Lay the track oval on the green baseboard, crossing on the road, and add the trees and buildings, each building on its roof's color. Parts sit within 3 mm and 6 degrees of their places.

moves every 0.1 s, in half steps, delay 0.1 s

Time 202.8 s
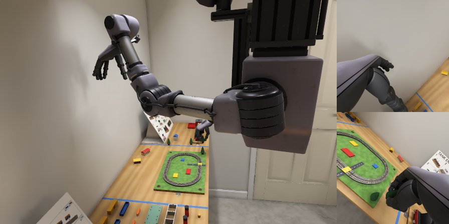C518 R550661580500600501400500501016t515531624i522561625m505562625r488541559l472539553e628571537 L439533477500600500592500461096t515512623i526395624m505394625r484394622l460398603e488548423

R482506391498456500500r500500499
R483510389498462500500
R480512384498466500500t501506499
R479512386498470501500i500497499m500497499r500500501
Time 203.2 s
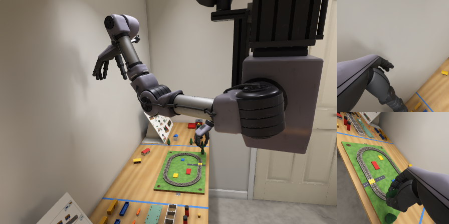C518 R546662557501600501405501467016t515531624i522561625m505562625r488542557l472539553e630571536 L439533477500600500592500461096t515512623i526395624m505394625r484394622l460398603e488548423

R479514388498472501500l500500501
R479514386498474500500r500500502
R480514384500476500500
R479516386500476500500
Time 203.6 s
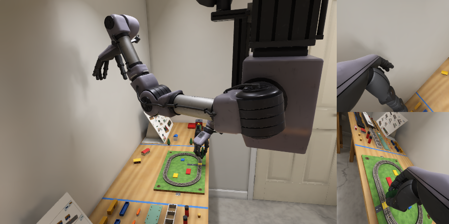C518 R541665532500600500415500448016t515531624i522561625m505562626r488542559l472539553e633587525 L439533477500600500592500461096t515512623i526395624m505394625r484394622l460398603e488548423

R480518384498478500500
R478518384498478500500
R481520387500480500500
R481522387500480500500t500506498i500496499
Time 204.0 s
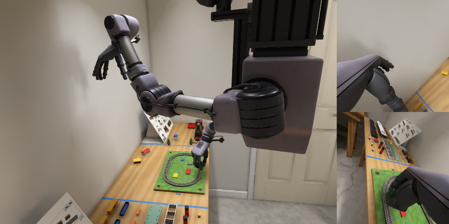C518 R537668508500600500425500434016t515531624i522561625m505562626r488542559l472539553e630610502 L439533477500600500592500461096t515512623i526395624m505394625r484394622l460398603e488548422

R482524401498484500500
R484524420498486500500
R492522447500490498500
R496520466
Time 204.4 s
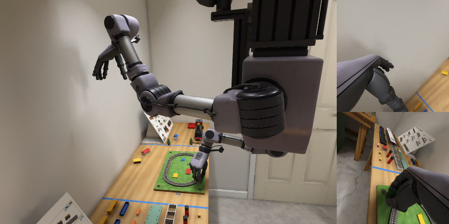C518 R533673486500600500434500425016t515531624i522561625m505562626r488542559l472539553e619623472 L439533477500600500592500461096t515512623i526395624m505394625r484394622l460398603e488548422

R497512487500498500500
hold
hold
hold
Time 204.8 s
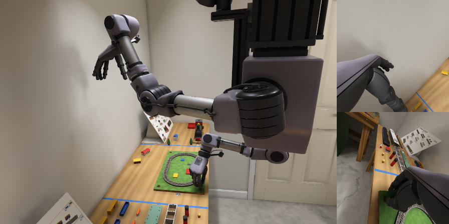C518 R532676482500600501436501424016t515531624i522561625m505562626r488542559l472539553e616624465 L439533477500600500592500461096t515512623i526395624m505394625r484394622l460398603e488548423

R500502502498500501500
R500504502
R500506502
R498508500
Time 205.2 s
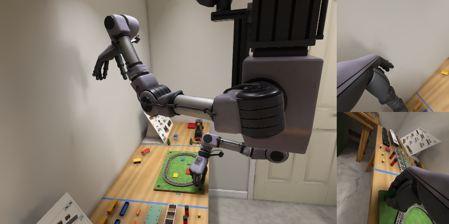C518 R532677482500600500436500423016t515531624i522561625m505562626r488542559l472539553e617624466 L439533477500600500592500461096t515512623i526395624m505394625r484394622l460398603e488548423

R500510500
R500512500
hold
R500504500
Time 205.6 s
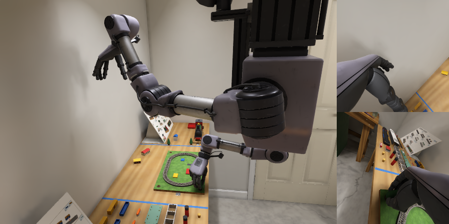C518 R532679482500600499436499423016t515531624i522561625m505562626r488542559l472539553e616624466 L439533477500600500592500461096t515512623i526395624m505394625r484394622l460398603e488548423

hold
hold
R502500500t501504499i500497499m500498499
R500498500t500501500i500499500m500499500
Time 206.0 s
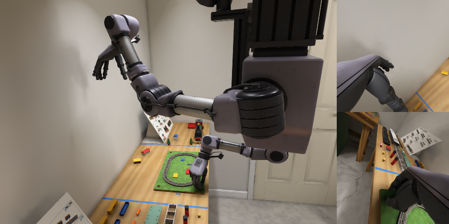C518 R532679482499600499436499424016t515531624i522561625m505562625r488542559l472539553e616624465 L439533477500600500592500461096t515512623i526395624m505394625r484394622l460398603e488548423

R500498500t500499500i500501500m500501500
hold
Rt500499500i500501500m500501500
Rt500499500i500501500m500501500
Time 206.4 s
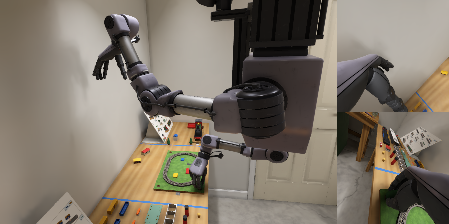C518 R532679482500600499436499424018t515529624i522562626m505563626r488542559l472539553e616624466 L439533477500600500592500461096t515512623i526395624m505394625r484394622l460398603e488548423

Rt500497500i500503500m500503500
Rt500494500i501508500m500507500r500499502l500499502
Rt500494500i501508500m500507500r500499504l500499504
R500496500r500499505l500499504
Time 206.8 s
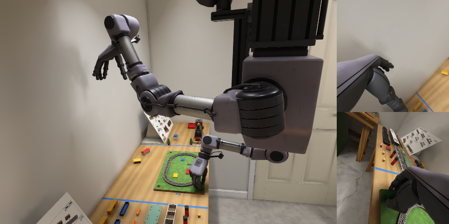C518 R532679482500600499436499424025t515526624i522566626m505566626r488542560l473539554e616624466 L439533477500600500592500461096t515512623i526395624m505394625r484394622l460398603e488548423

R500480500r500499504l500499503
R500458500l500499502
R500438500
R499426504r500500501l500500501
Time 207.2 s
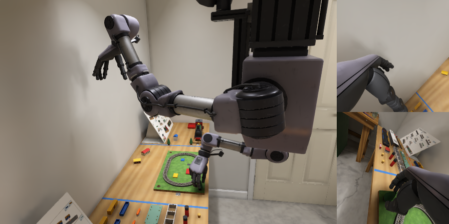C518 R532674482499600500436499424034t515522624i523571626m505571626r489540565l473537559e617624466 L439533477500600500592500461096t515512623i526395624m505394625r484394622l460398603e488548423

R498426518498496500500
R497428540498492500500
R500438572500486500500
R506452598500480500500
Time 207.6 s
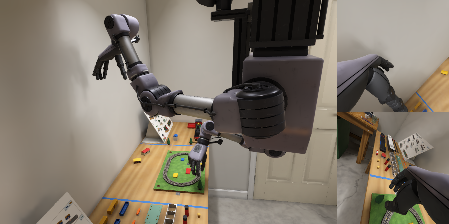C518 R532658486499600499438499422034t515522624i523571626m505571626r489540566l473537559e619622478 L439533477500600500592500461096t515512623i526395624m505394625r484394622l460398603e488548422

R515464614498476500500
R525472623498474500500
R537482622500474500500
R547488618500474500500
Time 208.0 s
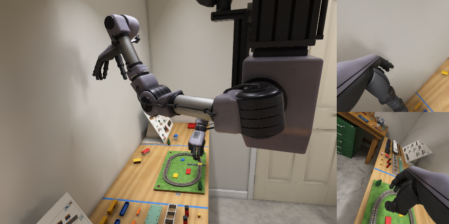C518 R535650509500600499452499412034t515522624i523571626m505571626r489540566l473537559e624601518 L439533477500600500592500461096t515512623i526395624m505394625r484394622l460398603e488548423

R558492612500474500500
R566496606500474500500
R575500602500474500500
R581502595500476500500
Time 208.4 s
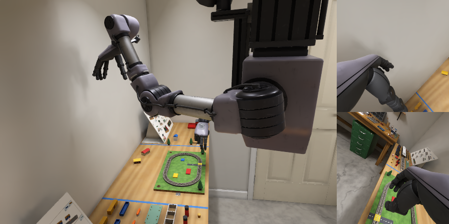C518 R547648533500600500470500404034t515522624i523571626m505571626r489540566l473537559e625576537 L439533477500600500592500461096t515512623i526395624m505394625r484394622l460398603e488548423

R587506592500476500500
R591508587500478500500
R582512570500480498500
R573512558502482499500
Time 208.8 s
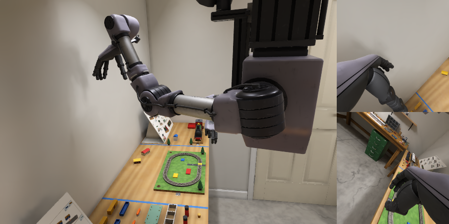C518 R566649553499600499487499401034t515522624i523571626m505571626r489540566l473537559e625561542 L439533477500600500592500461096t515512623i526395624m505394625r484394622l460398603e488548423

R551514537502488500500
R535514525500494498500
R518512510500496498500
hold
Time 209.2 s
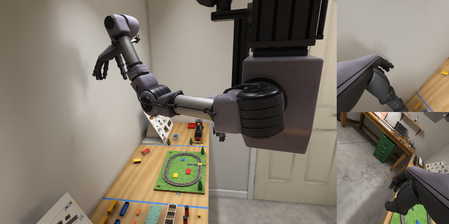C518 R578652563500600499496499400034t515522624i523571626m505571626r489540566l473537559e625561542 L439533477500600500592500461096t515512623i526395624m505394625r484394622l460398603e488548423

hold
hold
hold
B498496504
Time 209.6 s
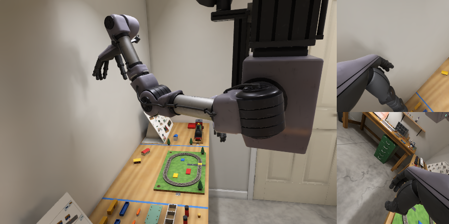C518 R579653563500600500497500400034t515522624i523571626m505571626r489540566l473537559e625562542 L439533477500600500592500461096t515512623i526395624m505394625r484394622l460398603e488548423

B495488512
B491479521
B487470530
B484461538
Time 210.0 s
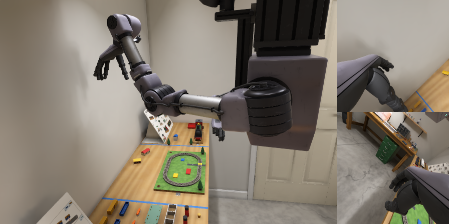C518 R576653568500600500502500400034t515522624i523571626m505571626r489540566l473537559e624562547 L441533475500600500594500465096t515512623i526395624m505394625r484394622l460398603e491548423

B482454545
B480447551
B478442556
B477440559
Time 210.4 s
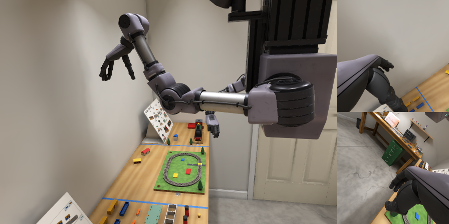C518 R569653582500600500516500401034t515522624i523571626m505571626r489540566l473537559e620562567 L448533472500600500598500479096t515512623i526395624m505394625r484394622l460398603e504548426

B477437562
B476435564
B477436562
B477438561
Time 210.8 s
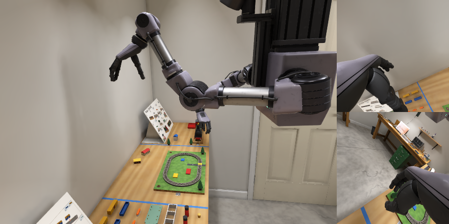C518 R557653599500600500534500406034t515522624i523571626m505571626r489540566l473537559e610562593 L458533468500600500600500498096t515512623i526395624m505394625r484394622l460398603e521548434

B478441558
B480447552
B482454545
B485461539
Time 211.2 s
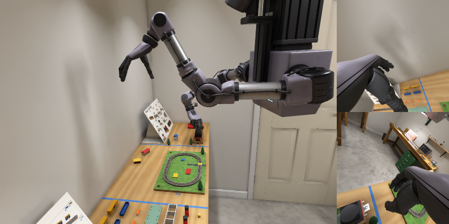C518 R542652613500600500549500413034t515522624i523571626m505571626r489540566l473537559e595562616 L467533467500600500599500515096t515512623i526395624m505394625r484394622l460398603e536548444

B487468532
B490477523
B494486514
hold
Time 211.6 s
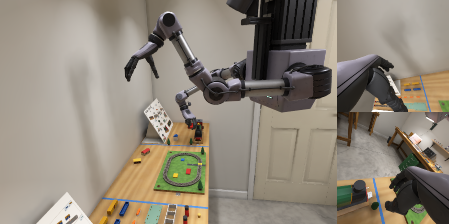C518 R534652619500600500557500418034t515522624i523571626m505571626r489540566l473537559e585562628 L472533467500600500597500523096t515512623i526395624m505394625r484394622l460398603e543548451

hold
hold
hold
hold
R501528502
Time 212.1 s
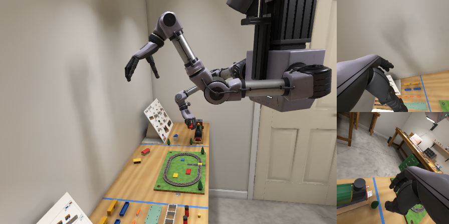C518 R534653618500600500557500418034t515522624i523571626m505571626r489540566l473537559e584562629 L472533466500600500597500523096t515512623i526395624m505394625r484394622l460398603e544548451

R503558507
R503586503
R499596504
R500594500
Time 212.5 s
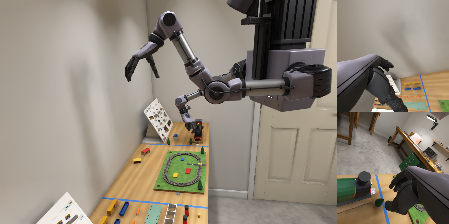C518 R534663620500600500557500418034t515522624i523571626m505571626r489540566l473537559e587579623 L472533467500600500597500523096t515512623i526395624m505394625r484394622l460398603e544548451

R500580498501500502500
R500556500
R500532500502500500500
R500516500
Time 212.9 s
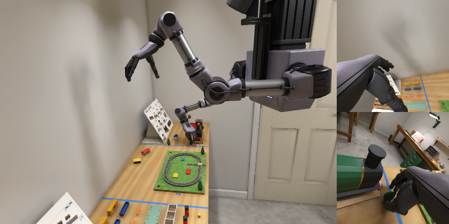C518 R534680619499600499557500418034t515522624i523571626m505571626r489540566l473537559e583595612 L473533466500600500597500523096t515512623i526395624m505394625r484394622l460398603e544548451

hold
hold
hold
R500502500t500503500i500496500m500496500
Rt500507500i499492500m500492500
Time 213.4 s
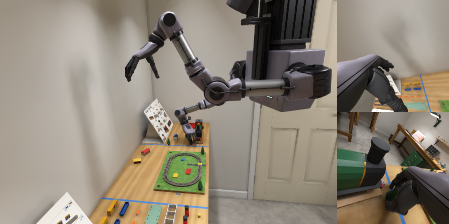C518 R534682619499600500557500418034t515522624i523571626m505571626r489540566l473537559e582597610 L472533467500600500597500523096t515512623i526395624m505394625r484394622l460398603e544548451

Rt500510500i499490500m500490500
Rt500509500i499494499m500494499
Rt500504500i500495499m500496499
Rt501501499i500498499
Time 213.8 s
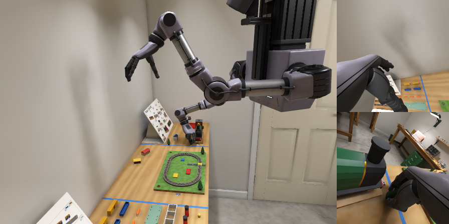C518 R534682619499600500557500418017t515530625i522562625m505562626r489540566l473537559e582597610 L472533467500600500597500523096t515512623i526395624m505394625r484394622l460398603e544548451

Rt501505498i500497499m500495498r500500497l500500498
Rt501506498
Rt500507498r500500497l500500497
R500498500i500497500r500500497
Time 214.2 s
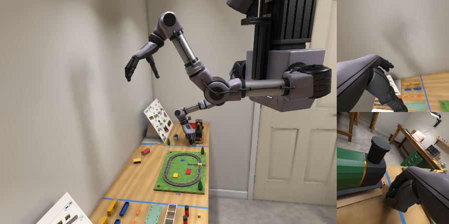C518 R534682620499600500557500418016t515530624i522561625m505561625r489540564l473538558e582597610 L472533467500600500597500523096t515512623i526395624m505394625r484394622l460398603e544548451

R500486500r500500497l500500498
R497472497r500500497l500500498
R488462479500504500500
R478456452500510500500r500501498l500501498
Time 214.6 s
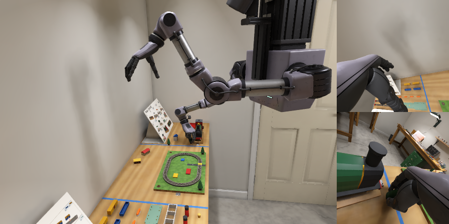C518 R534679619499600500557500418016t515531624i522561625m505562625r489540560l473538555e584595612 L472533467500600500597500523096t515512623i526395624m505394625r484394622l460398603e544548451

R467462421500514500500
R456472399498518500500
R451482386498520500500r500501499l500501499
R451488386498520500500
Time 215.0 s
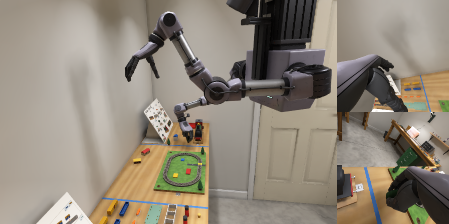C518 R527671604500600501548501413016t515531624i522561625m505562625r488541558l473538553e586593614 L472533467500600500597500523096t515512623i526395624m505394625r484394622l460398603e544548451

R452494388500520500500
R449496385500520500500
R452498388500520500500
R451498386498520501500
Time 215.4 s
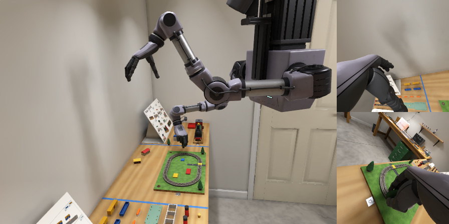C518 R516669579500600501535501406016t515531624i522561625m505562625r488542558l472539553e583604603 L472533467500600500597500523096t515512623i526395624m505394625r484394622l460398603e544548451

R450500388498520501500
R450502388500520500500
R452504388500520500500
R452504390500518502500
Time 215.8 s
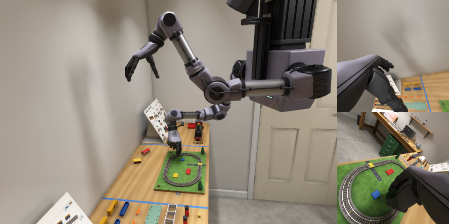C518 R505669554500600500520500402016t515531624i522561625m505562625r488542558l472539553e576616583 L472533467500600500597500523096t515512623i526395624m505394625r484394622l460398603e544548452

R451504386501520502500
R452506388502520500500
R451508386500520500500
R452508390500518500500
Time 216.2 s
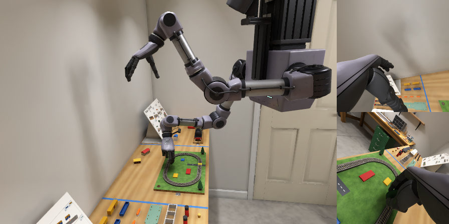C518 R494670530500600500505500400016t515531624i522561625m505562625r488542558l472539553e569620559 L473533467500600500597500523096t515512623i526395624m505394625r484394622l460398603e544548452

R452510390500520502500
R452512388500520502500
R459514404500516502500
R464514418500514502500
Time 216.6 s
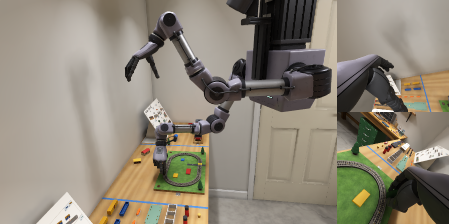C518 R484672506501600500490500400016t515531624i522561625m505562625r488542558l472539553e562617538 L472533466500600500597500523096t515512623i526395624m505394625r484394622l460398603e544548452

R476516445501510502500
R485514466502508500500
R493510486500504500500
hold
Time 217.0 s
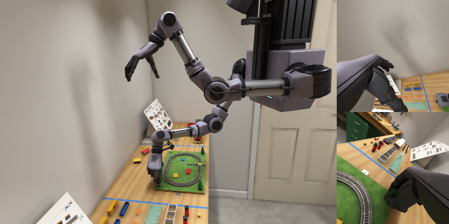C518 R478675492501600501482501402016t515531624i522561625m505562625r488542558l472539553e556612528 L472533466500600500597500523096t515512623i526395624m505394625r484394622l460398603e544548452

hold
R502500500
hold
R500502500496500499500
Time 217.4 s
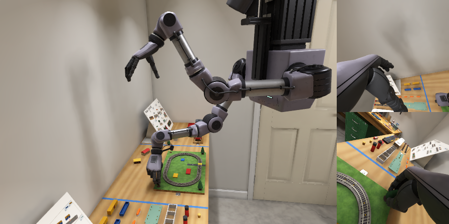C518 R477676492500600500482500402016t515531624i522561625m505562625r488542558l472539553e556612528 L472533467500600500597500523096t515512623i526395624m505394625r484394622l460398603e544548451

R498506500494500499500
R498508501
R500508500
R502512500
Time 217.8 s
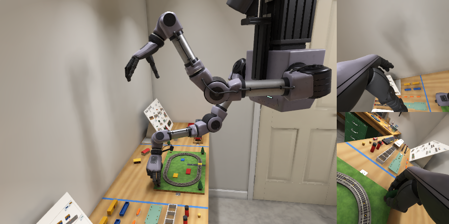C518 R477677492501600498482498402016t515531624i522561625m505562625r488542558l472539553e555611529 L472533467500600500597500523096t515512623i526395624m505394625r484394622l460398603e544548451

R500512500
R500508500
hold
hold
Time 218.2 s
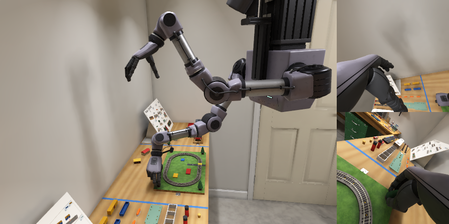C518 R477679492501600498482498402015t515531624i522560625m505561625r488542558l472539553e555611529 L472533466500600500597500523096t515512623i526395624m505394625r484394622l460398603e544548451

Rt500504499m500497499
R500500500t500501500i500499500m500499500
Rt500499500i500501500m500501500
hold
Rt500499500i500501500m500501500
Ri500502500m500502500
Rt500497500i500504500m500504500
Rt500493500i501509500m500508500r500499502l500499502
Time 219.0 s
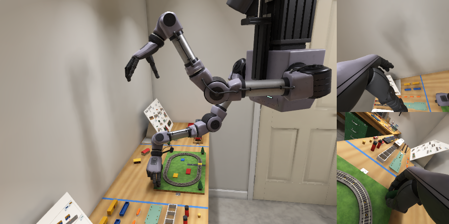C518 R477679492501600498482498402019t514529624i522562626m505563626r488542558l472539553e555611529 L472533467500600500597500523096t515512623i526395624m505394625r484394622l460398603e544548451

Ri501508500m500507500r500499505l500499504
R500496500r500499506l500499505
R500478500t501499500r500499505l500499504
R502458500r500499503
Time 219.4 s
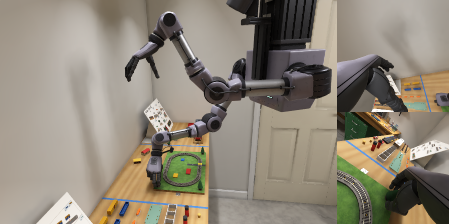C518 R477679492501600498482498402034t514522624i523571625m505571626r489541562l473538556e555611529 L472533467500600500597500523096t515512623i526395624m505394625r484394622l460398603e544548451

R500438500r500500502l500500502
R501430506l500500501
R502444533500510500500r500500501
R507470567500520498500
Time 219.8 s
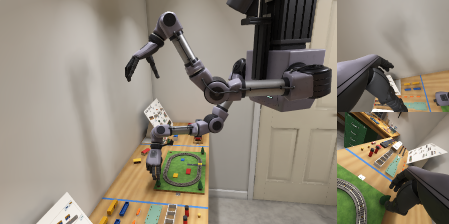C518 R477666492500600498482498402034t515522624i523571625m505571626r489540566l473538559e558613529 L472533466500600500597500523096t515512623i526395624m505394625r484394622l460398603e544548451

R510486599500528498500
R510492617500534500500
R515500622500536500500
R513502622500536500500
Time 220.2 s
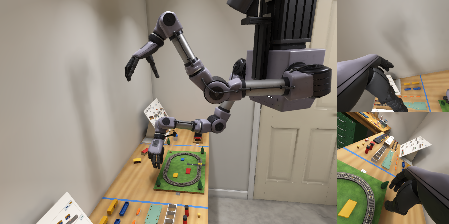C518 R479661512500600498463498407034t515522624i523571625m505571626r489540566l473538559e565619543 L472533467500600500597500523096t515512623i526395624m505394625r484394622l460398603e544548451

R512502626500536500500
R511504628502536499500
R512506624502536499500
R512506624500536500500
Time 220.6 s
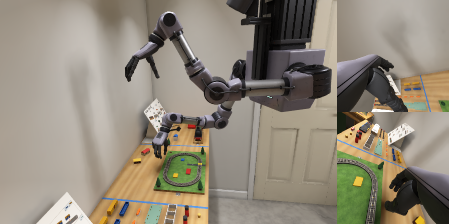C518 R482662539500600498439499420034t515522624i523571625m505571626r489540566l473538559e575621567 L473533467500600500597500523096t515512623i526395624m505394625r484394622l460398603e544548451

R513506622500536500500
R514508626502538500500
R514510626502536500500
R513510622502536500500
